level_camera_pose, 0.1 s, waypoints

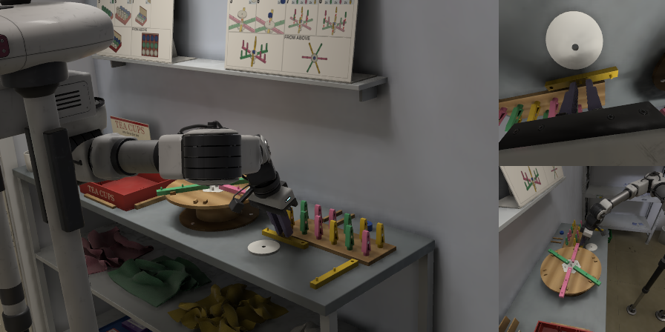R 36 613 1393, 26 94 23, -68 1 73, 16. Base. Camera 642, -2 31 95, 100 7 0
R509653598526594523432501573016 B500500500

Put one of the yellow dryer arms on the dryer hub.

R509653598526594523432501573000
